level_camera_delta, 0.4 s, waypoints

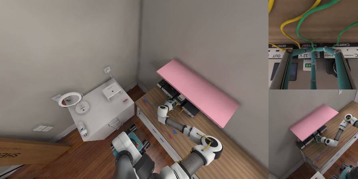R 439 956 345, 67 56 49, -29 -42 86, 14, tips 0 -11 199, 13 10 198, -11 7 200. Base. Camera 1759, 0 88 47, 100 0 0

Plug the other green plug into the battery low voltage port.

R501500501500500500515t500490500i504501501m494503500 B500500500
